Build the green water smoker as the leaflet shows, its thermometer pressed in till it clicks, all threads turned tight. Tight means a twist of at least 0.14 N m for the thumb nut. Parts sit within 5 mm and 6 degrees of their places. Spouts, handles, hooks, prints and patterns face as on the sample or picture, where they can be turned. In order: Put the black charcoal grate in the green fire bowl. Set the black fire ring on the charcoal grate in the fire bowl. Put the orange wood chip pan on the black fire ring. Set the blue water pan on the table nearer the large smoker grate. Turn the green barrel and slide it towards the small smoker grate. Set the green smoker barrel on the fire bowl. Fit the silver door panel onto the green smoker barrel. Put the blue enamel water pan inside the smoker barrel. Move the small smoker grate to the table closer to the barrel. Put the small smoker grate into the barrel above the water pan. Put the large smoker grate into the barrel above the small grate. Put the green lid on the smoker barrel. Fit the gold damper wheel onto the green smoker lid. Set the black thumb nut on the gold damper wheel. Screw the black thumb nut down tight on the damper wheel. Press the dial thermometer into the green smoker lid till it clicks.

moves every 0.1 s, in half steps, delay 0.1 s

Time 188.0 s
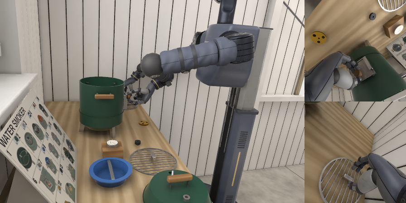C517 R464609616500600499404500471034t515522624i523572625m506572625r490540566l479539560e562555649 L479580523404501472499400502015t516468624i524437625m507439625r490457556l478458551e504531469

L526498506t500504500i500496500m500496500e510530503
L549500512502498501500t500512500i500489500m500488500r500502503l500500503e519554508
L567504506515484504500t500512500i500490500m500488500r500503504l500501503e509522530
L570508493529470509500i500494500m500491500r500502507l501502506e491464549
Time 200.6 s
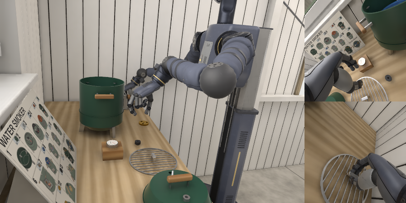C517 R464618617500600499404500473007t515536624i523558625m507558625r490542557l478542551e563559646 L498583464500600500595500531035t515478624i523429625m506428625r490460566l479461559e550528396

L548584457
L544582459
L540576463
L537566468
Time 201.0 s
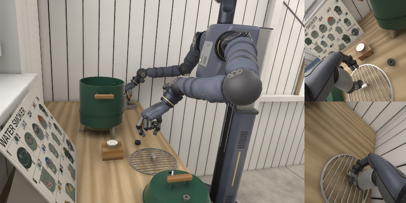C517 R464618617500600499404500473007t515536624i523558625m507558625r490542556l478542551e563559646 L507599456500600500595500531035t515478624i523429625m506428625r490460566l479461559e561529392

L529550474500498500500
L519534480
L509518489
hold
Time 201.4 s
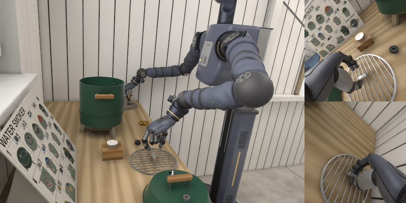C517 R464618617500600499404500473007t515536624i523558625m507558625r490542556l478542551e563559646 L512609451500600500595500532035t515478624i523429625m506428625r490460566l479461559e568530391

hold
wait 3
R500496500
hold
hold
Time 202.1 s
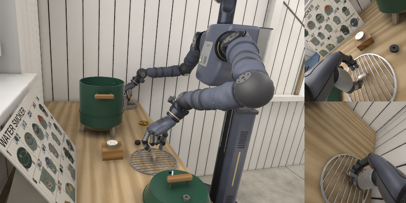C517 R464618617500600499404500473007t515536624i523558625m507558625r490542556l478542551e563559646 L512609451500600500595500532035t515478624i523429625m506428625r490460566l479461559e568530391

hold
R493476496
R482454488
R457446470
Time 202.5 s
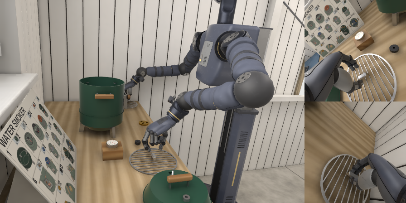C517 R463614616500600499404500473007t515536624i523558625m507558625r490542556l478542551e562558646 L512609451500600500595500532035t515478624i523429625m506428625r490460566l479461559e568530391

R435448449
R426446436500502500500
R431446430
R439444426
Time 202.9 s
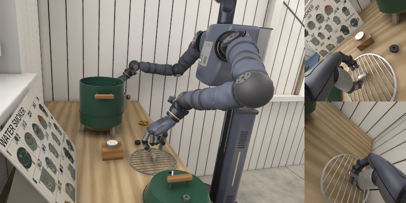C517 R449603605500600499404500474007t515536624i523558625m507558625r490542556l478542551e549561641 L512609451500600500595500532035t515478624i523429625m506428625r490460566l479461559e568530391

R446440424
R451438421
R459436417
R468434416499500502500
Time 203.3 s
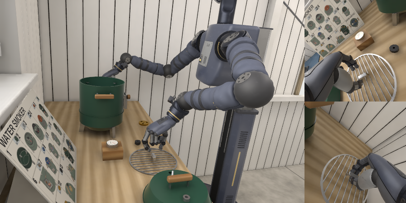C517 R438590588500600499404500474007t515536624i523558625m507558625r490542556l478542551e533562630 L512609451500600500595500532035t515478624i523429625m506428625r490460566l479461559e568530391

R476432416
R485432415
R492430413
R500430412
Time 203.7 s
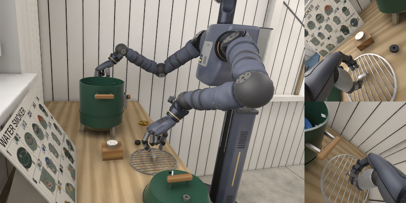C517 R433576569499600499404499474007t515536624i523558625m507558625r490542556l478542551e520560618 L512609451500600500595500532035t515478624i523429625m506428625r490460566l479461559e568530391

R507432413
R513434412
R519436407
R528440404
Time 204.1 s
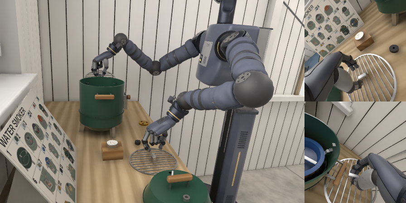C517 R435561550499600499403499474007t513536624i523557625m507558625r490542556l478542551e509555607 L512609451500600500595500532035t515478624i523429625m506428625r490460566l479461559e568530391

R529442405
R533450406499500502500
R535464407t502510496i500496498r500501500e473466452
R530482413t500495503i501502502m500501503r500498510l501497509e472454474
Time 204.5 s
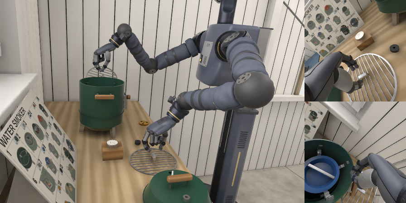C517 R442550529498600499404498474000t515544622i522552624m507553623r490542556l478542551e502550592 L512609451500600500595500532035t515478624i523429625m506428625r490460566l479461559e568530391

R516496449t500497503i501500502m500499503e482468490
Rt500499502m500498501
Rt500501500
R500500503500500500500t501510496i499495498m499495497r500500499l500501499
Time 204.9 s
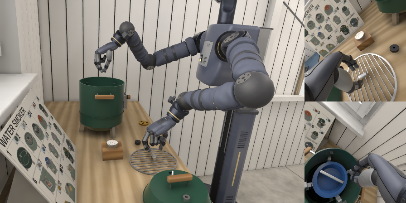C517 R445549520498600499404498474000t515541624i524553626m507552625r490540566l479539560e499544589 L512609451500600500595500532035t515478624i523429625m506428625r490460566l479461559e568530391

Rt502516494i498492497m499492496r500500497l500500497
Rt502517493i498491497m499491496r500500498l501500498 Lt500502500i500498500m500498500
R496500515497502500500t501510496i499497498m500496498r500500499 L491486498t500510500i500489500m500489500
R488500540496504502500t500493500i500509500m500510500r500500501l500500501 L478468498t500518500i500481500m500481500
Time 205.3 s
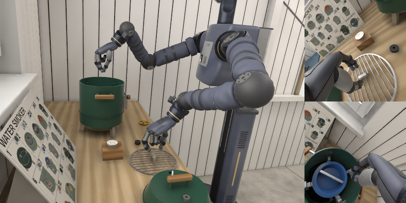C517 R445549520498600499403498474000t515545623i524551625m506550625r490540563l479539557e499544589 L512609451500600500595500532037t515479624i523427625m506427625r490460566l479461559e568530391

R480504569493508502500t500477501i501522501m500523501r500500502l500500502 L456450500500502500500t500524500i500476500m500476500
R472512591492510501500t500474502i501521501m501523501r500500502 L435438501t500524499i500477499m500476500
R470524597492508501500i500515500m500515501 L422434500500502500500m500485500
R471536595492508504500m500506500r500500501 L416436501500502500500
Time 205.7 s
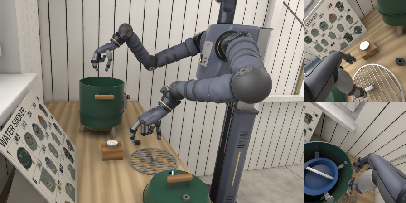C517 R440550536497600494402496480035t515523625i525572626m507573626r490540565l479539559e502547598 L501597450500600500595500531096t515508624i524397625m506397626r490460566l479461559e566527391

R473552589492510504500 L417436504500502500500
R477564582490510502500 L417436509500502500500t500501500e446488515
R480576569490510502500 L416438514500502500500e439486520
R484588557493510502500 L417438519500502500500
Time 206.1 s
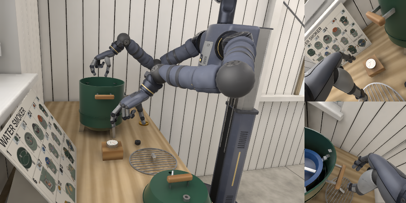C517 R434562554494599487401493487043t515518625i524576625m507576626r490540566l479539559e511553612 L483583452500600500596500529096t515512623i523394624m506394626r490460566l479461559e556525393

R487596544493510502500 L420440528500504500500
R492600532493508502500 L422440535
R495604522495506503500e541532510 L431442549499502502500
R497604513495506503500e536530504 L441446565499504502500
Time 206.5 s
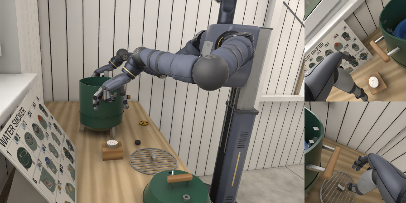C517 R431584563492598482401491494043t515518625i524576625m507576626r490540566l479539559e521561618 L465570458501600500596499527096t515512623i523394624m506394626r490460566l479461559e541523399

R499598507496506502500 L459460575
R502588504496504502500 L476474576500504500500
R502570501 L489488564e458492538
R501550498499502502500 L493496546502502501500e470492530
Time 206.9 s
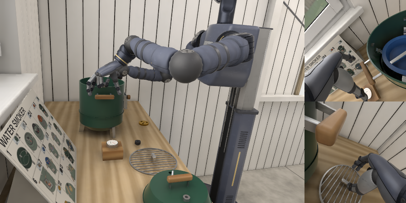C517 R431604564491597479401490497043t515518625i524576625m507576626r490540566l479539559e528568617 L457563474501600500597499524096t515512623i523394624m506394626r490460566l479461559e526522411

R501528498 L497500526e486504517
R500510500500502500500 Le496502505
L500500500
L500500500
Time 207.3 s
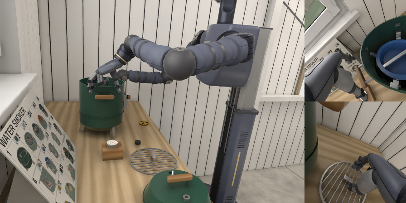C517 R431609564490597479401489499043t515518625i524576625m507576626r490540566l479539559e530570616 L456562479500600500597500524096t515512623i523394624m506394626r490460566l479461559e522521415

Lt500497501i500502501m500501500
L499508502t500494501i500505501m500505500
L499520502t500494501
L500526500t500494500i500505500m500504500
L500524500t500495500i500505500m500504500
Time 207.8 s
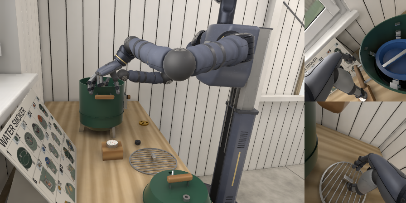C517 R431609564490597479401489499043t515518625i524576625m507576626r490540566l479539559e530570616 L456565479500600500597500524091t515506624i523400625m506399626r490460566l479461559e522522415

L500516500t500495500i500505500m500504500
Lt500495500i500505500m500505500
Lt500495500i500505500m500505500
Lt500494500i500505500m500505500
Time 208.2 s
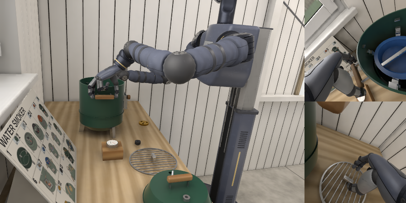C517 R431609564490597479401489499043t515518625i524576625m507576626r490540566l479539559e530570616 L456568479500600500597500524079t515499624i523407625m506404625r490460566l479461559e522523415

Lt500499500i500501500m500505500
Lt500492501i500503501m500503500r500500499
Lt501479500i499509501m500509500r500500497l500499498
Lt502467497i499515500m500515499l501500497
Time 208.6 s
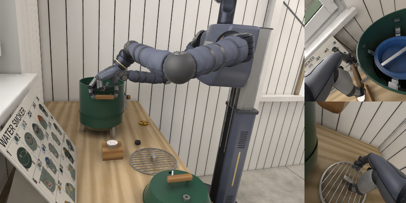C517 R431609564490597479401489499043t515518625i524576625m507576626r490540566l479539559e530570616 L456568479500600500597500524076t515498624i524409626m506406626r490460566l479461559e522523415

Lt502466496i499513499m500517498r500500497l501499497
Lt502467495i499511499m500519497r500500497l501499498
Lr500500497l500500498
Lm500519498r500500497l500500498
Lr500500497l500500498
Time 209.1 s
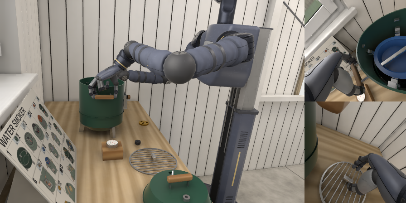C517 R431609564490597479401489499043t515518625i524576625m507576626r490540566l479539559e530570616 L456568479500600500597500524070t515495624i524414626m506406625r490460561l479460555e523523415

hold
Lr500499498l500499498
L500498500
hold
L499498502r499499499l500499499
L499496504
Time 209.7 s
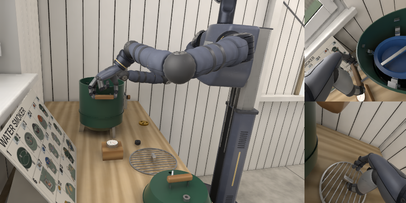C517 R431609564490597479401489499043t515518625i524576625m507576626r490540566l479539559e530570616 L456568479500600500597500524070t515495624i524414626m506406625r490459557l478459552e523523415

hold
L499498504t503467496r500499499
hold
hold
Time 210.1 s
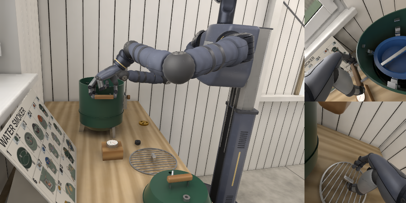C517 R431609564490597479401489499043t515518625i524576625m507576626r490540566l479539559e529570616 L456568479500600500597500524070t515494624i524414626m506406625r490458556l478458551e522523415

hold
L502498504
L502496507
hold
L501498506
L502498504
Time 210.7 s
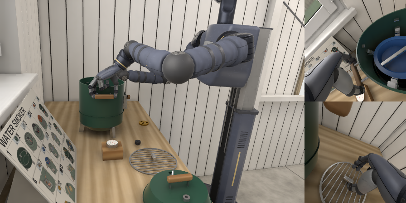C517 R431609564490597479401489499043t515518625i524576625m507576626r490540566l479539559e530570616 L456568480500600500597499524070t515494624i524414626m506406625r490458556l478458551e522524416

hold
hold
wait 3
L501496498
hold
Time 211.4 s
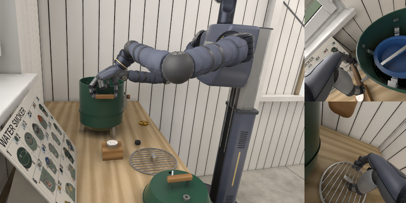C517 R431609564490597479401489499043t515518625i524576625m507576626r490540566l479539559e530570616 L456568481500600500597499524070t516494625i524414626m506406625r490458556l478458551e522524416

hold
hold
R504518498t500509500i500495500m500494500 L503494500t501483499i499506500m500510499
R505538497500502500500 Lt500500499i500501500m500501500
R504542498i500495500m500494500 L501494498t500502500i500499500m500499500
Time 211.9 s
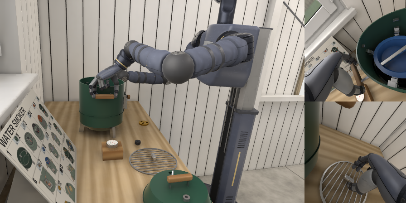C517 R431613564490597479401490499033t515524625i524572625m507572626r490540566l479539559e530571615 L456568480500600500597499524071t515495624i524413626m506405625r490458556l478458551e522524416

R501534498t500506500i500495500m500494500 L503490500t500503500i500497500m500498500
R501520498t500506500i500495500m500494500 L503474500t500502500i500496500m500496500
Ri500495500m500494500 L504458498t500508500i500491500m500492500r500501502l500501501
Rt500506500i500495500m500494500 L525448489t500515499i500485499m500491500r500503503l500500503
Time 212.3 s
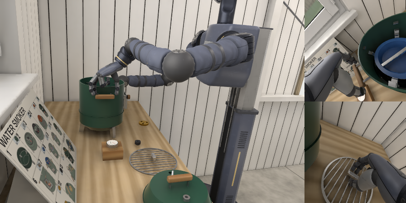C517 R432618563490597479401490500021t516531625i524567625m507565626r490540566l479539559e531572613 L457564480500600501597500524078t515499624i524409626m506401625r490458556l478458551e522522416

Rt499506500i500494500m500494500 L549452478498498499500i500487499r500501506l500501503
R502498501t499506500i500494500m500494500 L569480466500496500500t500506499r500500504l501502506
Rt500501499i500494500m500494500 L581516461500496500500r500501503e553500448
Rt500505498i499498499m500497499 L583542459r500500502l500500503
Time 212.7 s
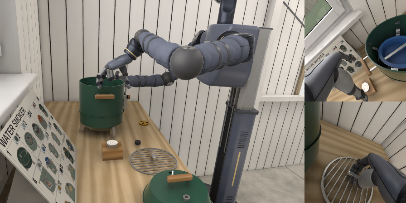C517 R432618564490597479401489500010t515535625i524561626m507559626r490540566l479539559e531572613 L468557475500600500597500526096t515513623i524396625m506394625r490460562l478461557e526519410

Rt501513495i499496498m499496497r500500498l500500499 L577554460498498499500r500500502l500500502
Rt502521493i498494497m499494496r500500497l500500497 L572562463500496500500r500500502
Rt502521492i498492497m499492495r500500497l501500497 L569566463r500500502
Rt502519493i499491497m499491496r500500497 L568570465500498497500
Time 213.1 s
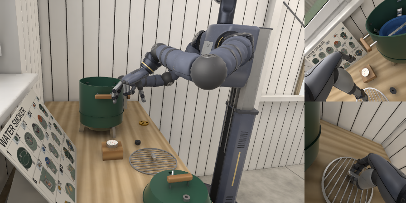C517 R432618564490597479401490500007t515537624i523560625m506559625r490540564l479539557e531572613 L485569467499600500596501528096t515512623i524396625m506394625r490460565l478461559e540522400

Ri499491497r500500497l501501498 L564574467500498497500
Rr500500497l500500498 L559576466500498500500
Rr500500497l500500498 L556578466500498500500
Rr500501497l500500498 L555580468500498500500e555506483
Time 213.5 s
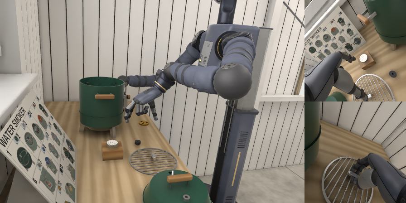C517 R432618564490597479401490500007t515537624i524560625m506559625r490540560l479539555e531572613 L499586459500600500596500529096t515512623i524396625m506394625r490460565l478461559e555526394

L553580471500498500500e544506490
Rr500501498l500501498 L546574473500498500500e535504492
L538566476500498500500
L527550483500498500500
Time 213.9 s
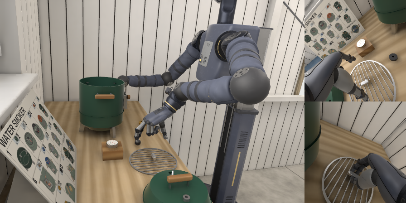C517 R432618564490597479401490500007t515537624i524560625m506559625r490541557l479540552e531572613 L510604453500600500595500531096t515512623i524396625m506394625r490460565l478461559e566528391

Rr499501499l500501499 L517536488500498500500
L508518494
hold
hold
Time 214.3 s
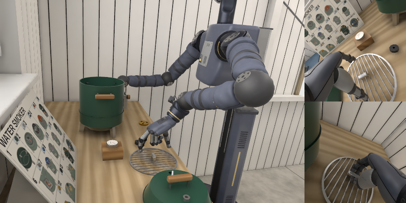C517 R432618564490597479401490500007t515537624i524560625m506559625r490542556l478541551e531572613 L512609451500600500595500532096t515512623i524396625m506394625r490460565l478461559e568529391

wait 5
R500472500 Lt500492501i500508500m500508500
R499442502 Lt500488501i500512500m500512500
R496412505500498500500 L502500501t500487501i500511500m500512500
R494396508500496500500 Lt500488500i500511500m500512500
